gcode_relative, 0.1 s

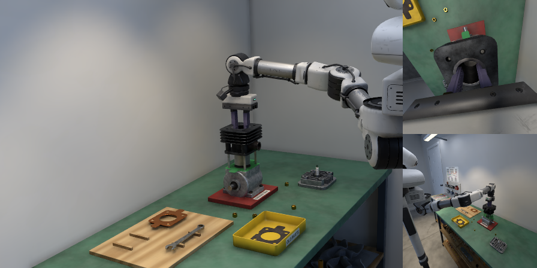R 807 -290 243, 0 -1 -100, 100 -1 0, 31. Base. Camera -60 1241 680, 54 -80 -25, -84 -55 -6

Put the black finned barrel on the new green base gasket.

G91 G1 X0.3 Y-0.2 Z-10.9 A0.0 B0.0 C0.0 S44.6
